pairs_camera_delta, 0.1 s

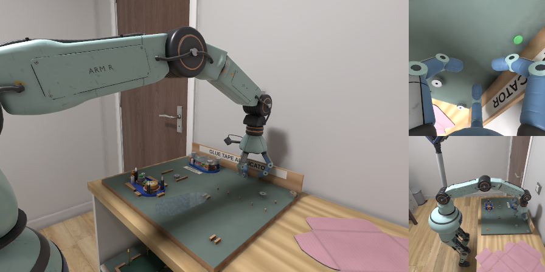R 164 139 782, -5 97 23, 71 -12 69, 50, tips 0 -32 134, 29 17 135, -29 17 136. Base. Camera 357, 4 -97 -23

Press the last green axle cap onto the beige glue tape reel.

position x=+0 y=+0 z=+0 rotation rx=+0.0 ry=+0.0 rz=-0.1 grip=+49 thumb thumb_x=+0 thumb_y=-30 thumb_z=+12 index index_x=+25 index_y=+15 index_z=+10 middle middle_x=-25 middle_y=+15 middle_z=+10 | base forward=+0 left=+0 turn_left=+0.0
